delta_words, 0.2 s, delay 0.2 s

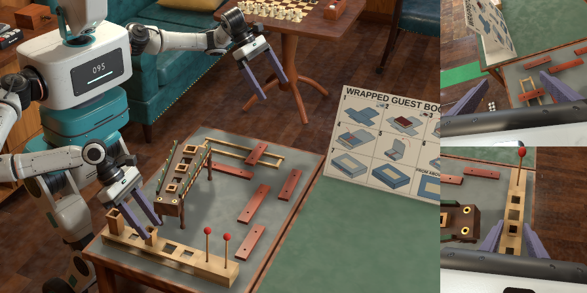R -203 1101 1214, 52 81 -25, -44 0 -90, 49. L 161 945 1712, 50 79 -35, -58 0 -82, 128. Base. Camera 1196, -1 57 82, 100 1 0

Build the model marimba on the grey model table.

R right 0 tipaway 0 close 27 L right 0 B500500500
